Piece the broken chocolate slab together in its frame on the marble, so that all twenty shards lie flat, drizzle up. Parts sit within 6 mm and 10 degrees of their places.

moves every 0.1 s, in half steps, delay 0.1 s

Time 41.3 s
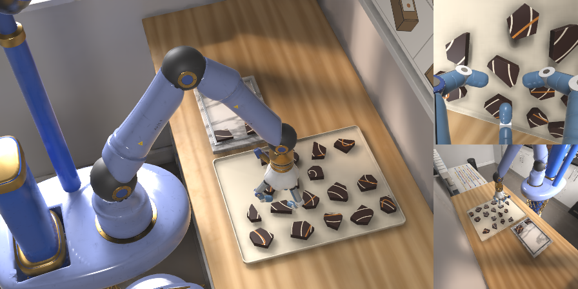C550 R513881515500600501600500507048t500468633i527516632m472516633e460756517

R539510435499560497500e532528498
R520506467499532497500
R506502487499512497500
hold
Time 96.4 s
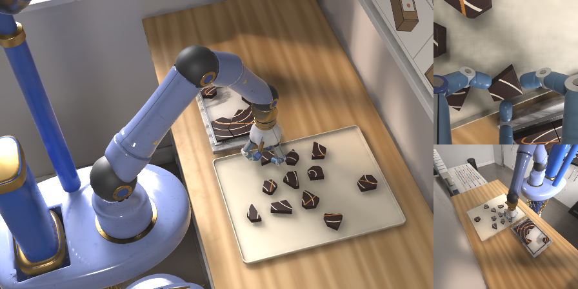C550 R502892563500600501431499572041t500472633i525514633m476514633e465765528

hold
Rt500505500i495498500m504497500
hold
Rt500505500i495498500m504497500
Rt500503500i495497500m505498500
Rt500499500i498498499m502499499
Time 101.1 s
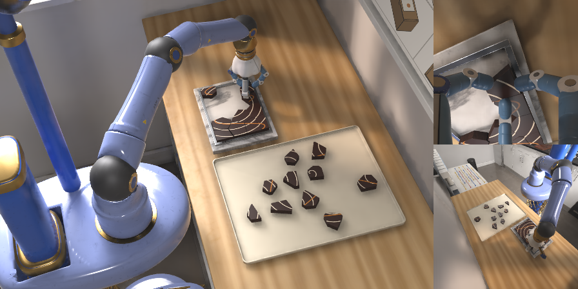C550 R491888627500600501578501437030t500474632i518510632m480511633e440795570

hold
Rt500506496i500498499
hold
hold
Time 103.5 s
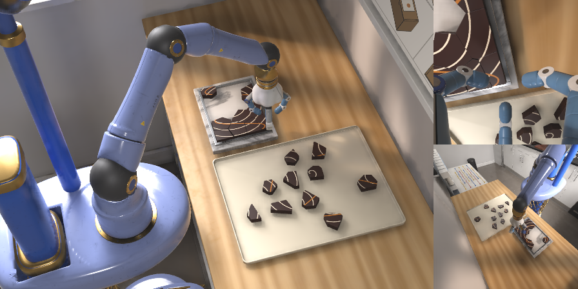C550 R506880587501600502587500451046t500469632i527515632m473515633e446772554

R543500375497484501500
R543500375497484501500
R541500376497486501500
R543502375498486499500
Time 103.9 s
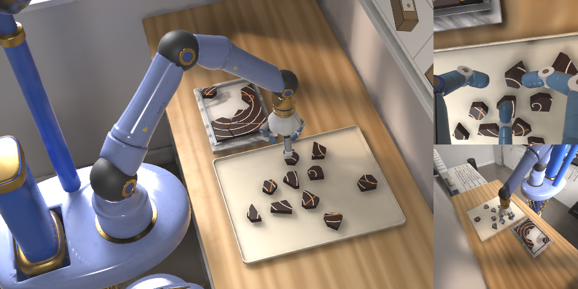C550 R516880560500600501592500462046t500469632i527515632m473515633e455767542

R542506377498486499500
R542508377498486499500e541506449
R536510396498488499500e536510457
R524510430500492500500e528510469
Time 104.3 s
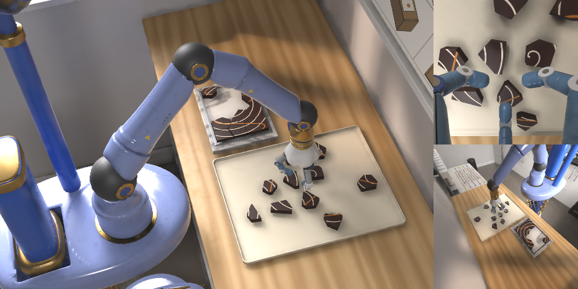C550 R526882532500600500596500472046t500469632i527515632m473515633e464766529

R513508462500494500500e517508482
R505504485498498499500
hold
hold
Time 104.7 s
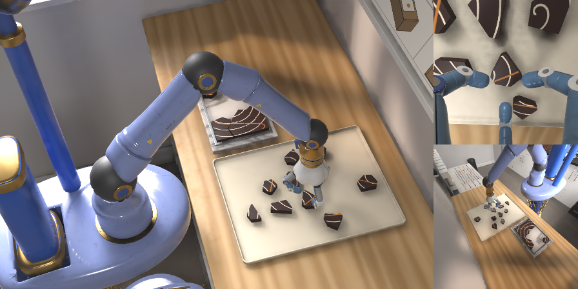C550 R530884522500600500597500476046t500469632i527515632m473515633e469768525

R497514501
R497530501502500501500
R499532502
R500526500
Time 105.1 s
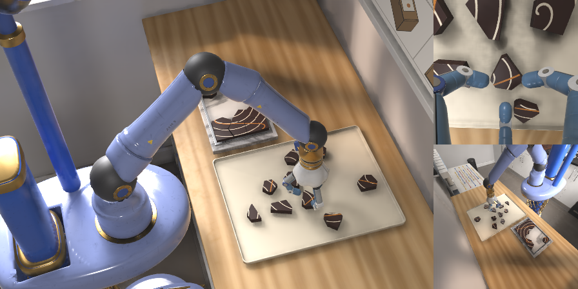C550 R530887522500600500597500476046t500469632i527515632m473515633e470769525

R498518499
R500514500
hold
hold
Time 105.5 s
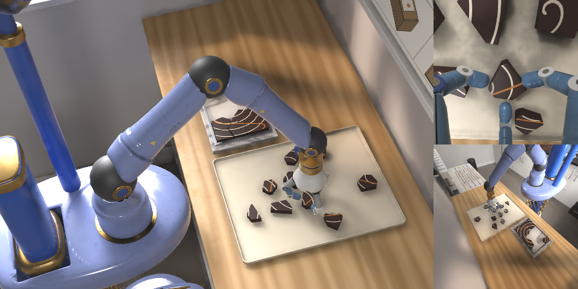C550 R530891522500600500597500476046t500469632i527515632m473515633e472772525

hold
hold
Rt500502500i498499500m503499499
Rt500507500i496498500m505498499
Rt500509500i496498500m505498500
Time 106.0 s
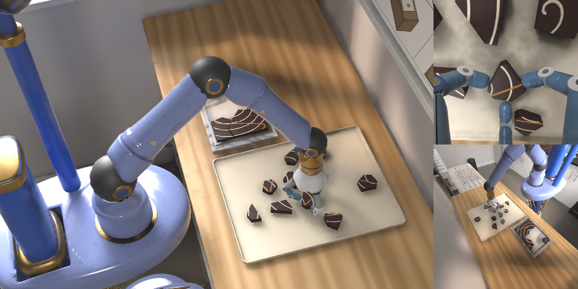C550 R530892522500600500597500476044t500470632i526515632m474515633e472772525

Rt500505500i496498500m504498500
Rt500503500i496498500m504498500
Rt500500499i498499499m502498499
Rt500502498i495498497m505497497
R498494499
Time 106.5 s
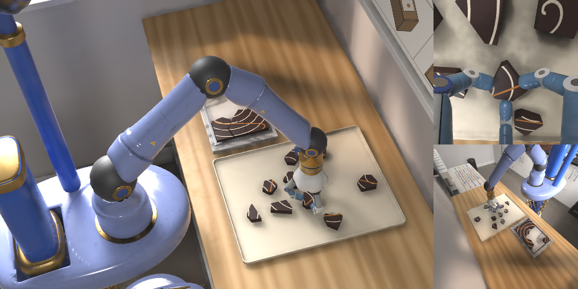C550 R530891522500600500597500476036t500476633i523513633m477513633e472772525

R498484499i495498498
R500472500t500503498i495497497m506497496
R499464502t500504498i494497497m507497496
R493464514500502500500i493496497m508496496
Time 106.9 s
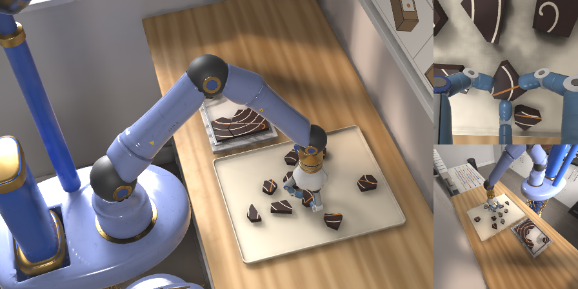C550 R530888522500600501597500476036t500475632i523513632m477513633e470770525

R483468532t500505498i492496496m508496496
R469476565500504500500t500505497m509496495
R457482595499506502500t500506497i491495495
R448488607499506502500
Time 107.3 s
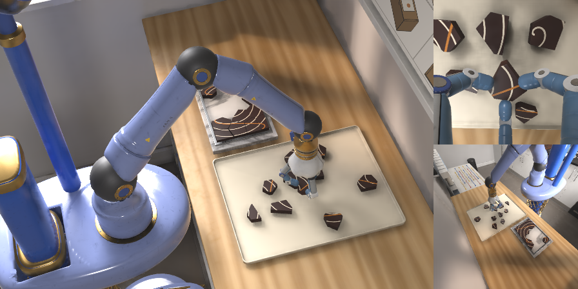C550 R526881530501600501597500474036t500475632i523513632m477513632e464765528

R448494607500506500500
R449496605500506500500
R449498605500506500500
R450500608502506501500
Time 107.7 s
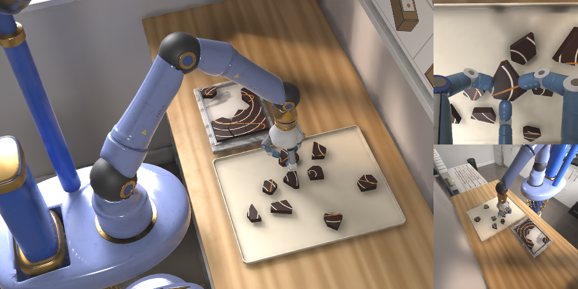C550 R514880553500600500595500470036t500475632i523513632m477513632e454763539

R450500608502506501500
R449500605500506500500e460516550
R449500605500506500500e460520548
R448500607502506501500e463522545
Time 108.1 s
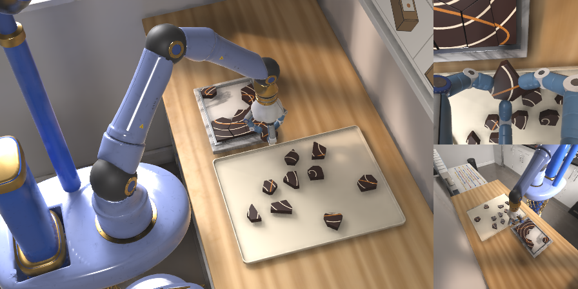C550 R502880577500600500594500465036t500475632i523513632m477513632e445766549

R449502605502504501500
R450502608502504501500
R452502602502506501500
R464504574
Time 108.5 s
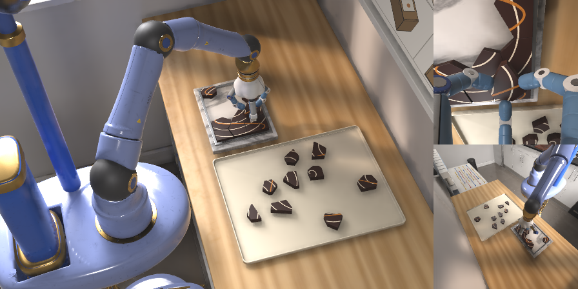C550 R491880600499600500592501461035t500475632i523513632m477513632e437772559

R479504543502502501500
R491502520
hold
hold
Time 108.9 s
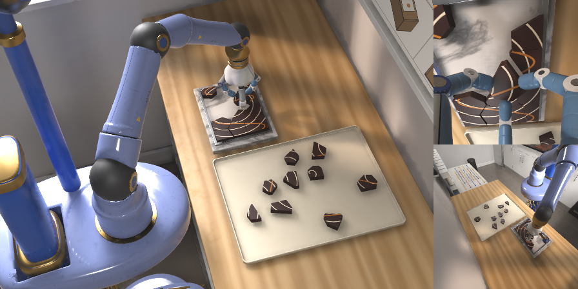C550 R485881612499600500591501459035t500475632i523513632m477513632e435776563

hold
hold
hold
R500508500
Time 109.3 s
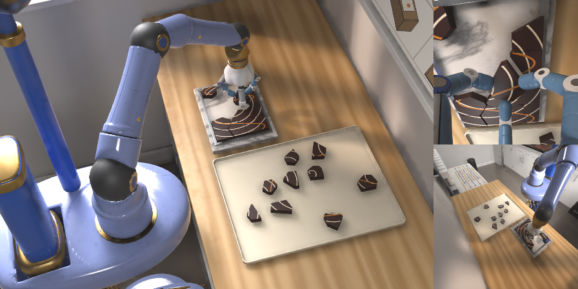C550 R485881612499600501591501459035t500475632i523513632m477513632e435776563

R500516500502500501500
R500520500
R500520500
R500518500
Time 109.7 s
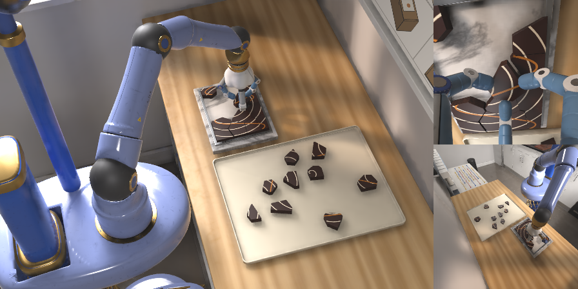C550 R484884612499600502591502459035t500475632i523513632m477513632e435777563

R500516500
R503510499
R505504498t500503498i495496497m507497496
R505502498501502498500
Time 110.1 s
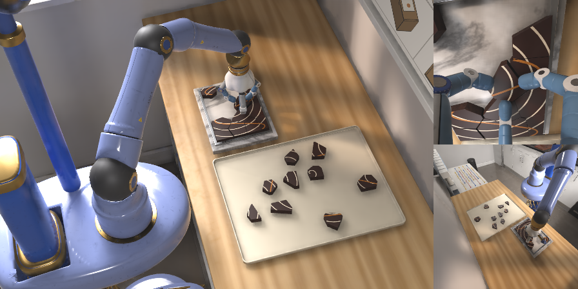C550 R485887612499600502591502459035t500475632i523513632m477513632e436779564

R504500499
R503498499500500500500t500504498
hold
hold
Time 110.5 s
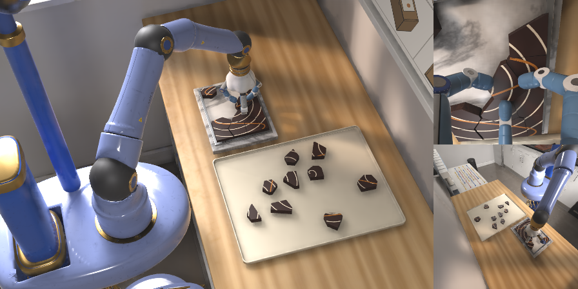C550 R486888612499600502591502459036t500475632i523512632m478512632e437780564

hold
Rt500502499i497498499m503499499
Rt500499500i499500500m501500500
Ri501501500m499501500
Rt500498500i502501500m498501500
Rt500496500i503502500m497502500
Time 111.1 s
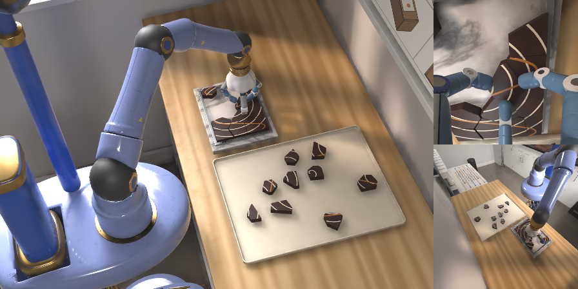C550 R486888612499600502591502459036t500474632i523512633m478513632e437779564

Rt500495500i504503500m495503500
Rt500496500
hold
R500494500
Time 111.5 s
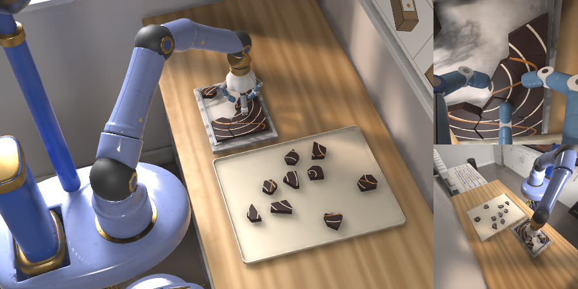C550 R486888612499600502591502459046t500469632i527515633m473515632e437779564

R500482500
R506476494
R517476482
R540480463500502500500
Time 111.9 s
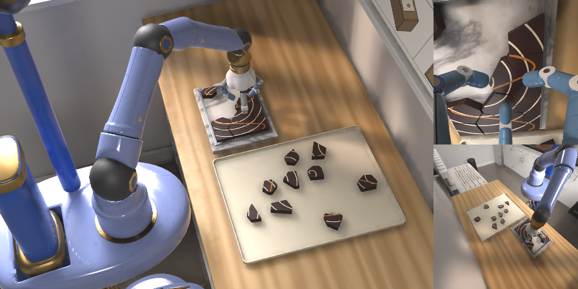C550 R486884611499600502591501459048t500468632i528516633m472516632e436778563

R566486436499502497500
R582490421499504497500
R588494418
R588500418501502498500e547504474
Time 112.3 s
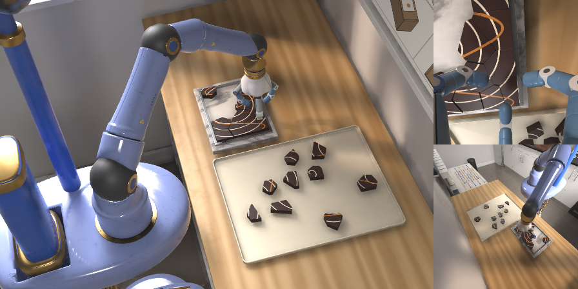C550 R500881599501600502590500457048t500468632i528516633m472516632e443775558

R585500419501502498500
R585498419499504497500
R588500418499504496500
R585500419
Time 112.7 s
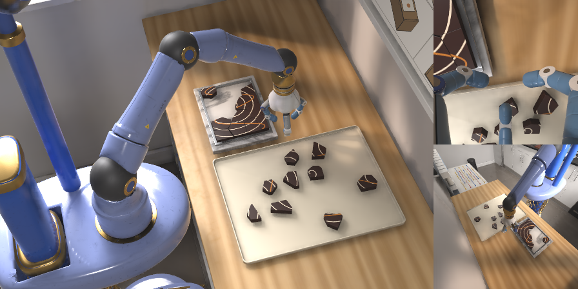C550 R519881582502600502589499455048t500468632i528516633m472516632e454776552

R585500419499502497500
R588500418499504496500
R588500418
R587500420501504496500
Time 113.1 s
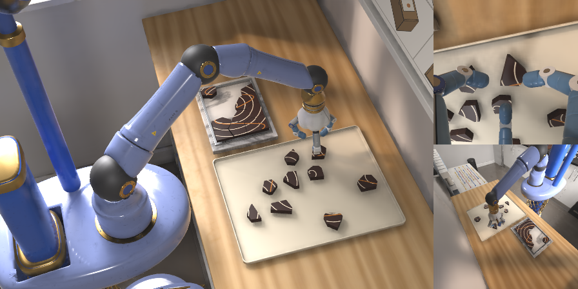C550 R539881564504600501588497453048t500468632i528516633m472516632e467781544

R585504419
R585506419501502498500
R587508420499502496500
R574510433499502496500
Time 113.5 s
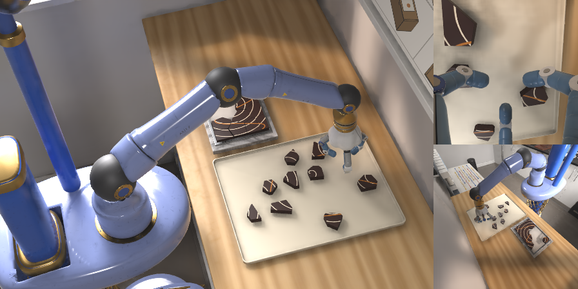C550 R558882546505600502587497451048t500468632i528516633m472516632e480791533

R550512454
R525510477501502498500
R509504493
hold
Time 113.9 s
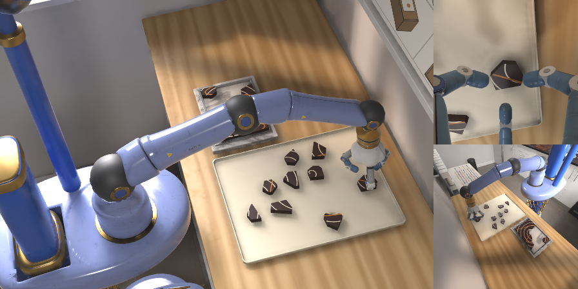C550 R570884536506600501587496450048t500468632i528516633m472516632e488803523

R500500500501500498500
hold
hold
R502514501t500499501m500500501
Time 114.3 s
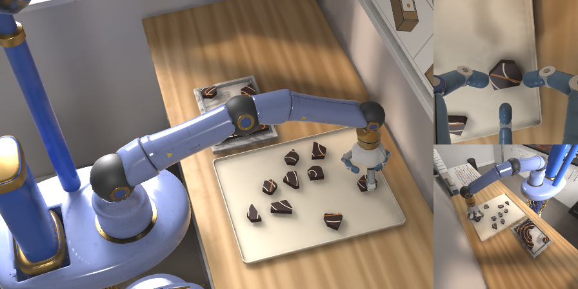C550 R571884535507600502586495450048t500468632i528516633m472516632e488803523

R502528501
R502530501
R502524501
R503518499
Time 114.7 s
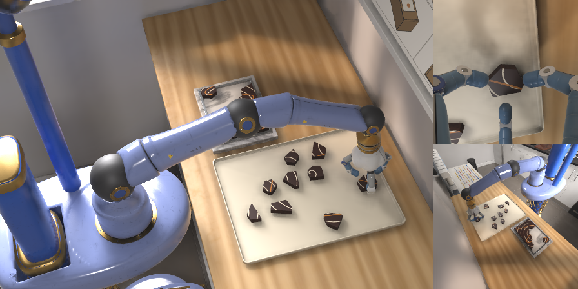C550 R571889536507600502586495450048t500468633i528516633m472516633e488806523

R501514498
R500506500
hold
hold
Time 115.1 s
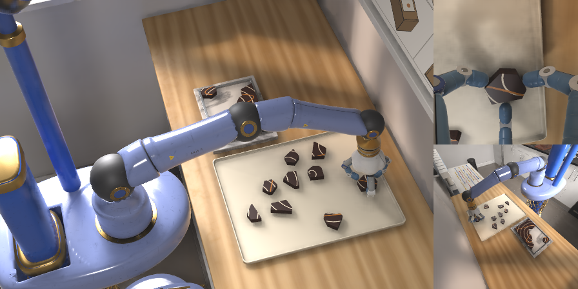C550 R571892536507600502586495450048t500468633i528516633m472516633e489808523

hold
Rt500505500i495498500m504498500
hold
Rt500504499
Rt500504499i496497500m505497499
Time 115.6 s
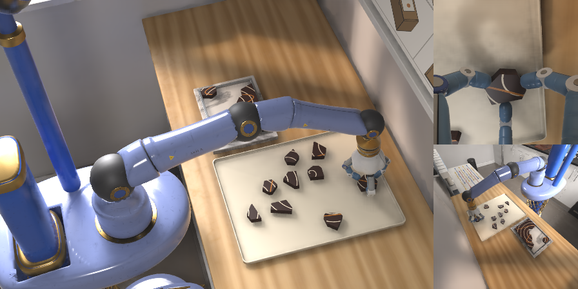C550 R571892536507600502586495450041t500472633i524514633m475514633e489808523

Ri498499499m503499499
Rt500505498i495497497m505497497
R500496500
R500490500
R500478500t500505498
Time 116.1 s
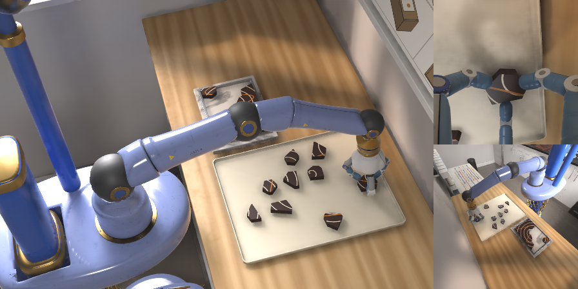C550 R571892536507600502586495450039t500473633i523514632m476514633e489808523

R500466500t500506497i494497497m506496497
R492462506502498501500
R478466516502494501500t500507497i493495496m507495496
R452472534499488502500i492495496m508494496
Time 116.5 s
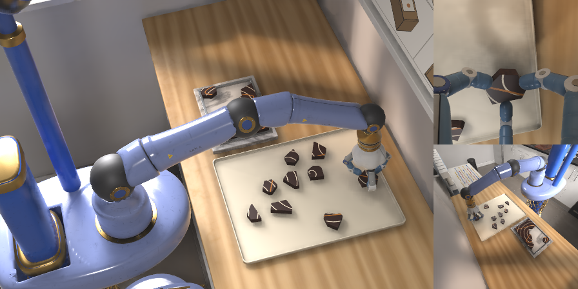C550 R571885536507600503587495451039t500473633i523514632m476514633e488803523

R423478556497480501500t500508496m509494495e446418558
R404482570498474499500
R398488575499474502500
R400494575499474504500
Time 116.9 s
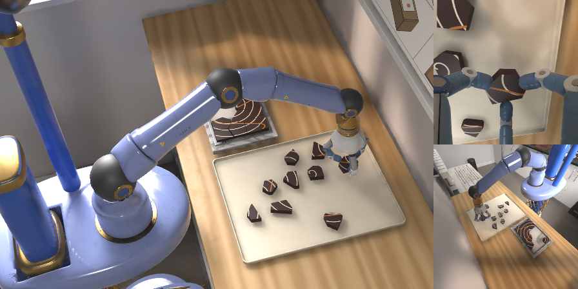C550 R555881547507600503593494463038t500473633i523514632m476515633e477786534

R400498575499474502500
R398500575499474502500
R398500575499474502500
R402500576499474502500
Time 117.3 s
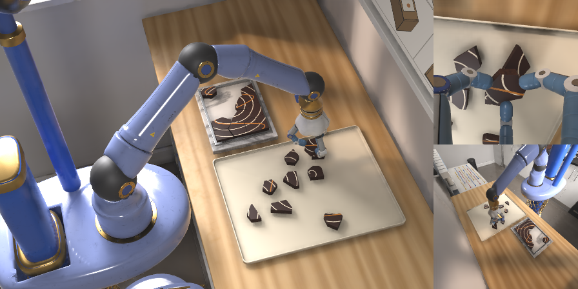C550 R533880563506600504598495483038t500473633i523514632m476515633e463773541

R402500576499474502500
R401498574499474502500
R401498574499474502500i491495495m509493495
R402500576499474502500
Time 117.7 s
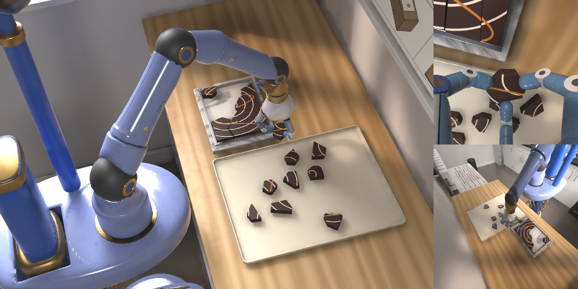C550 R510880579505600505600495503038t500473633i523514632m476515633e451767546

R402502576499474502500
R400502575500474500500
R401502574500474500500e446500528
R415504562499478502500
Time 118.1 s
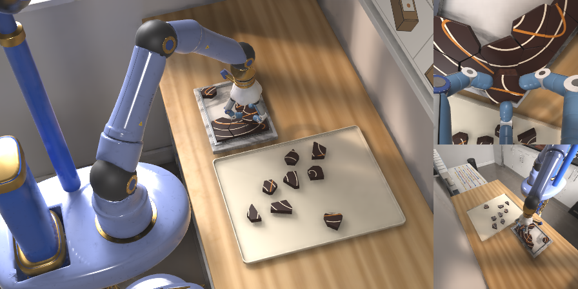C550 R488880596504600505597495523038t500473633i523514632m476515633e439764551

R443504542501486503500
R471504522502492501500
R489502509
hold
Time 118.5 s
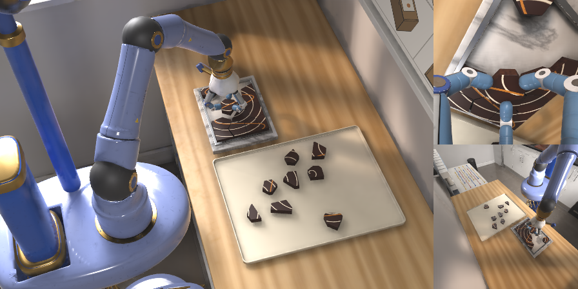C550 R474881605503600506594495534038t500473633i523514632m476515633e432765555

R500498500
hold
hold
R501508498499502497500
R501516498498504495500m508492494
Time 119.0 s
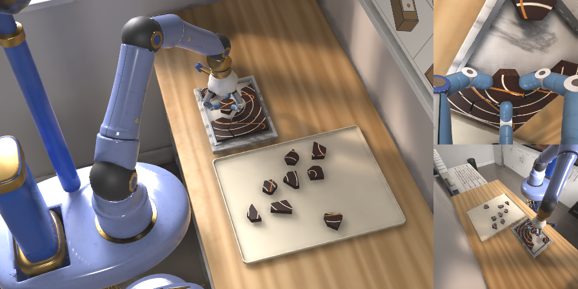C550 R474881606503600506594495534038t500473633i523514632m476515633e432765555

R500518500497502497500
R500518500
R501520498
R501516498
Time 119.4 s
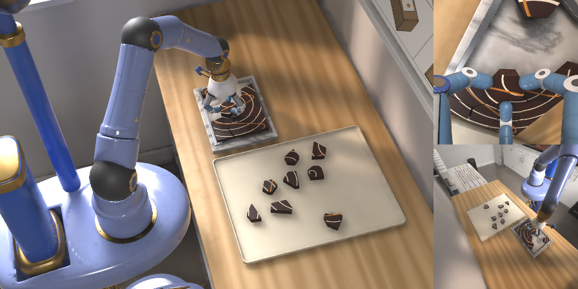C550 R474885606505600504594494533038t500473633i523514632m476514633e432767557

R503510499
R505504498
R506500496
R506498496
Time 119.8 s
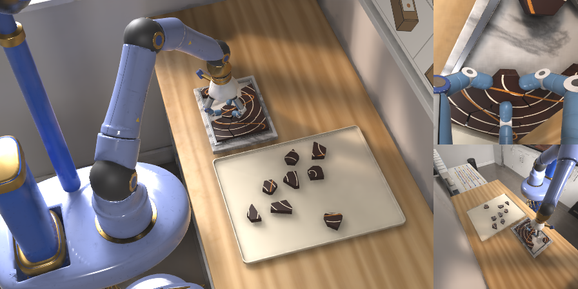C550 R474888605505600504594494533038t500473633i523514632m476514633e433769558

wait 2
R500500500
hold
Rt500506497i494496496m507494496
Rt500502499i498499499m502498499
R500498500t500499500i501500500m499500500
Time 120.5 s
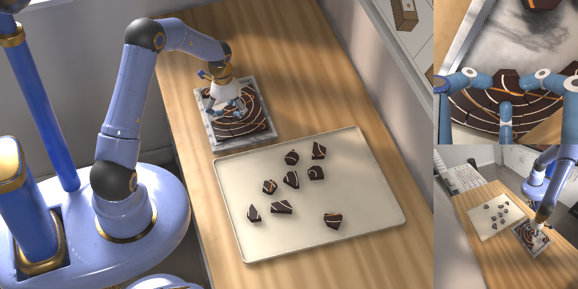C550 R475888605505600504594494533038t500473633i523514632m476514633e433769558

Rt500498500i501501500m499501500
Rt500497500i502501500m498501500
Ri502501500
Ri502501500
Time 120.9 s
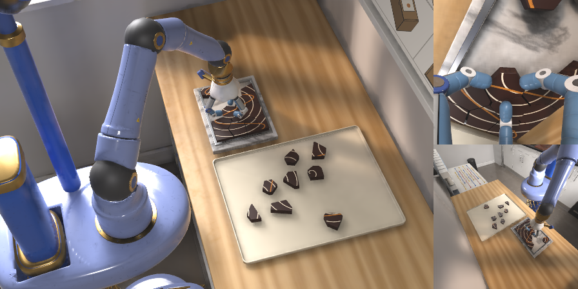C550 R475888605505600504594494533041t500471633i524514632m475515633e433769558

hold
R500498500i501500500
R500488500
R501478496
R507476481500506500500
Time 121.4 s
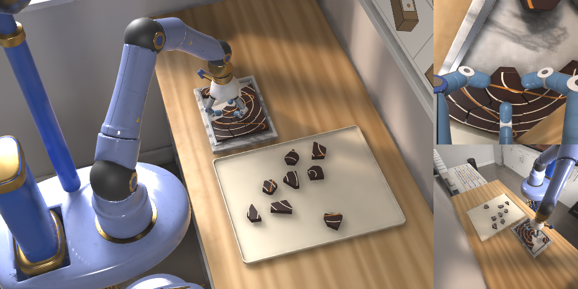C550 R475887605505600504594494533044t500470633i526515632m474515633e433768557

R513476462500516500500
R527480427501530503500
R540486395501542504500
R547492383501546504500
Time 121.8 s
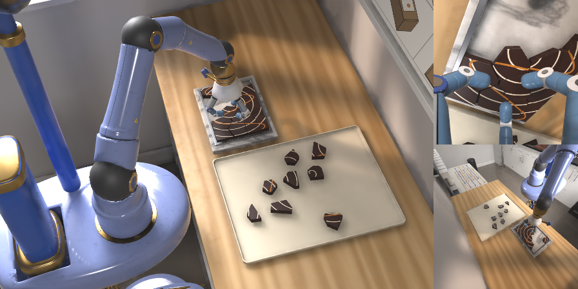C550 R479882596505600504598494521044t500470633i526515632m474515633e433763552

R547496381499546504500
R547498383499546504500
R547498381499548504500
R548500381499548504500e528492467
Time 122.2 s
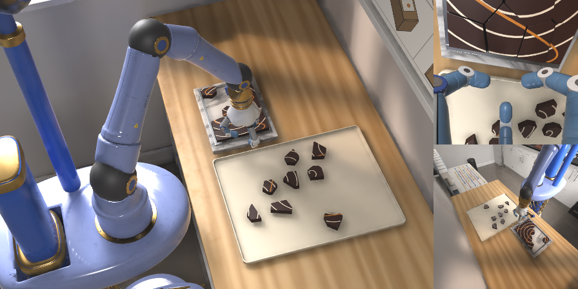C550 R490881570503600503599497486044t500470633i526515632m474515633e440757542

R547500383499546504500e531498471
R544502384499546502500e534500469
R545504382499546502500
R548508381499546504500
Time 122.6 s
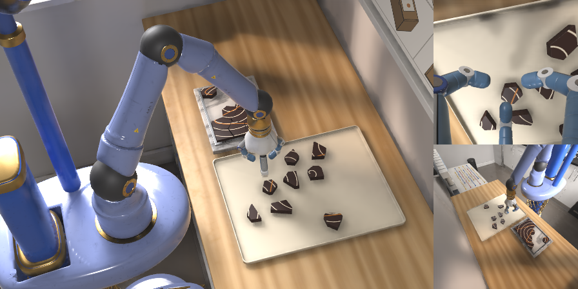C550 R500881544502600503587500452044t500470633i526515632m474515633e447756535

R546510387497546503500
R533510416497534501500
R520508450498520499500
R508506477
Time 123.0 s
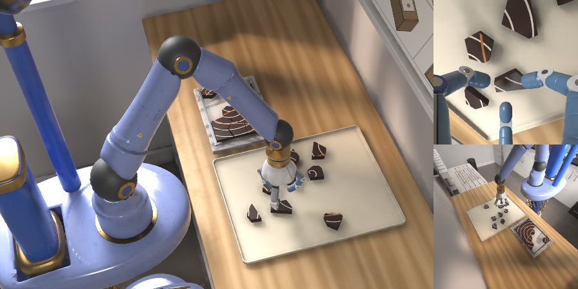C550 R510883521500600502568501426044t500470633i526515632m474515633e457759528

hold
R500500500500500500500
R500498500
hold
R500502500t500501500
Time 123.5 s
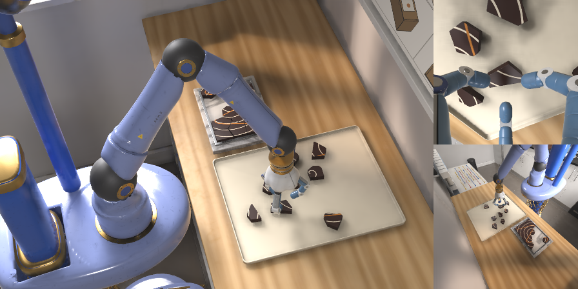C550 R511884518500600501565501424044t500470633i526515632m474515633e458759527

R500516500498500499500i499499500m501499500
R502528501497500501500
R502530501
R502526501
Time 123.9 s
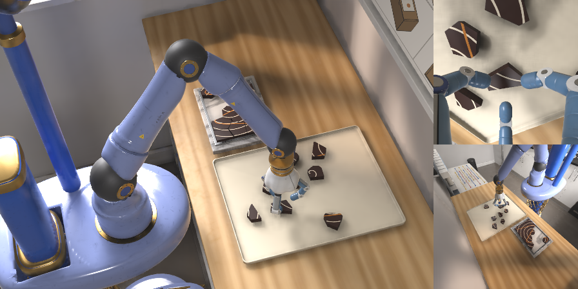C550 R511887518500600500565500424043t500471633i525515632m474515633e460762529

R500520500
R500512500
R500506500
hold
